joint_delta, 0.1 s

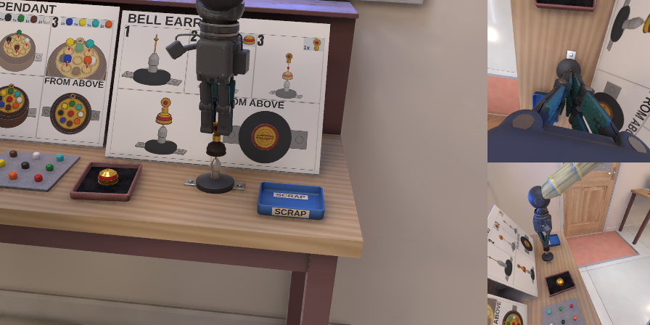R joints 130 16 44 105 -53 -56 -88, 700 0 119, 0 0 -100, 52 85 0, 3. Torso joints 527. Camera 454 -835 425, 31 86 -40, 95 -32 5

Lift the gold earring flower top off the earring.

R498500500500498501496497
